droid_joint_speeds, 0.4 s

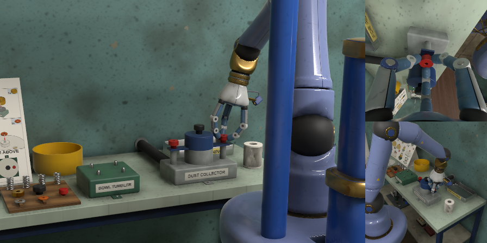R joints 29 13 27 116 12 54 -172, 439 31 114, -1 26 -97, -95 29 8, 22, tips 0 -19 145, 16 10 144, -17 9 146. Torso joints 441. Base. Camera -1069 747 521, 91 -36 -22, -36 -93 1

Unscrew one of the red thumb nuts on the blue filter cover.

[0.03, 0.00, 0.03, 0.00, -0.01, 0.00, 0.01, 0.83, 0.000, -0.017, 0.005, 0.022, 0.012, 0.007, -0.035, 0.006, 0.014, 0.000, 0.000, 0.000, 0.000]
